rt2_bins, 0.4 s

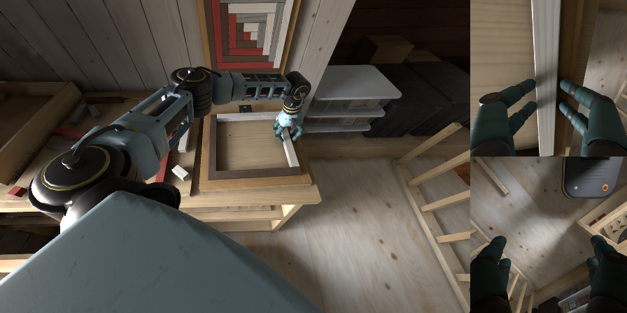R 310 -351 209, 0 0 -100, 0 100 0, 112, tips 19 -66 131, 19 66 131, -19 66 131, -19 -66 131. L 601 158 45, 9 -11 -99, 65 -75 14, 32, tips 18 23 131, 19 -25 131, -19 -25 131, -19 24 131. Base. Head 38 55. Camera 110 43 552, 45 35 -82, 61 -79 0

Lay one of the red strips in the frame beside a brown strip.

0 128 128 128 128 128 128 0 128 128 128 128 128 128 128 128 128 128 128 128 114 141 153 132 131 128 180 128 130 128 128 127 128 128 126 128 128 129 128 128 128 128 128 128
